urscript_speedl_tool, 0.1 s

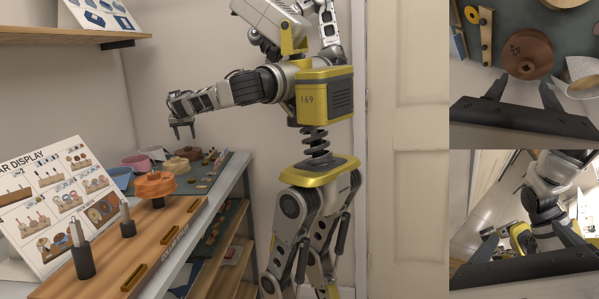R 268 75 1397, 65 65 -40, 29 -70 -65, 110. L -222 349 1617, 5 93 37, -99 1 10, 64. Base. Camera 467, -3 26 97, 99 11 0

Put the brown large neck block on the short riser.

speedl(in_tool([0.000, 0.000, 0.000, 0.00, 0.00, 0.00]), a=5) # right
rq_move(0) # right
speedl(in_tool([0.002, -0.002, 0.012, 0.00, 0.00, 0.00]), a=5) # left
rq_move(106) # left
set_base([0.000, 0.000, 0.00])
